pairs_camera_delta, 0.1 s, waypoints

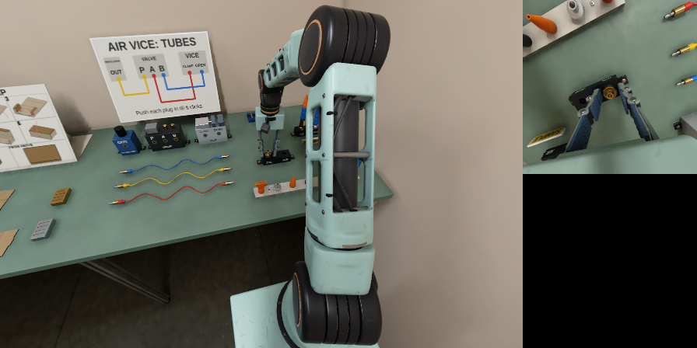R 28 -92 804, 0 67 75, -100 5 -5, 38. Base. Camera 598, 0 -66 -75

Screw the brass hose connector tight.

position x=+0 y=+2 z=+0 rotation rx=+0.0 ry=-7.4 rz=-8.4 | base forward=+0 left=+0 turn_left=+0.0
